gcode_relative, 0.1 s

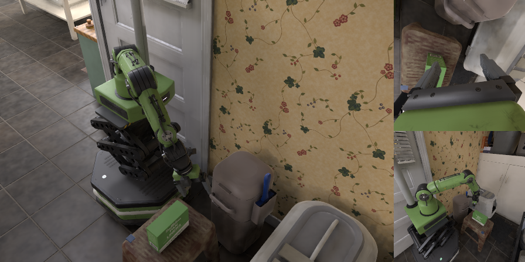R 514 -130 566, 31 17 -94, 80 50 35, 94. Camera 1050 -738 1609, -49 56 -67, 75 66 0

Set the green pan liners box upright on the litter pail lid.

G91 G1 X-3.2 Y-10.8 Z-0.8 A-1.6 B1.7 C-3.4 S94.0
